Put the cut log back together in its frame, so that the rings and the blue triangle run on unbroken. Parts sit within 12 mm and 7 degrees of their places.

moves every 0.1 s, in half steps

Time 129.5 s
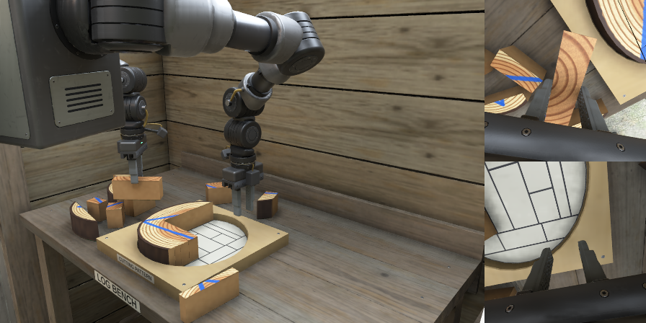C517 R499616512500600500569500572037e526506473 L419605549500600500493500400036e368504558

R530500455 L606498392500550500500
R529500456e537504458 L606498392500550500500
R529500453e538508453 L608498391500550500500
R529500453e537510451 L609498390499548498500
R531500456e533502455 L607496394499548498500
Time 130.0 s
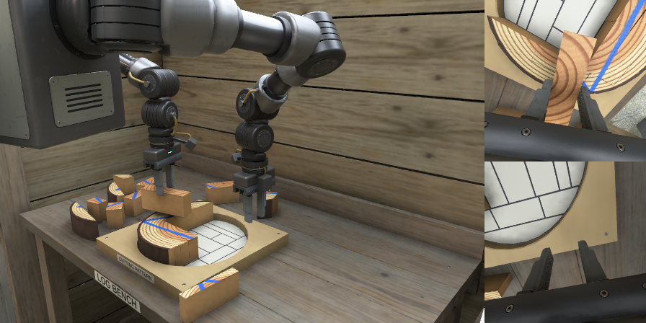C517 R507616500500600500569500572037e534507463 L447605522500600500451500413036e396506545

R526500459 L598498403500544500500
R522500465 L582498416500540500500
R512498476 L555498441500526500500
R507498487 L531498468499514498500
R503498496 L512498489499506498500
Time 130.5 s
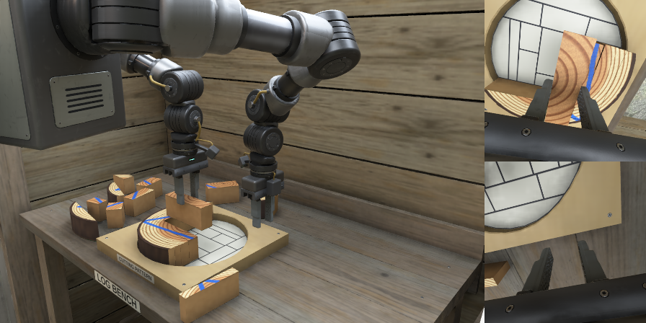C517 R511616494500600500569500572037e539507457 L463605506500600500432500427036e414506530

R500500500
hold
hold
hold
hold
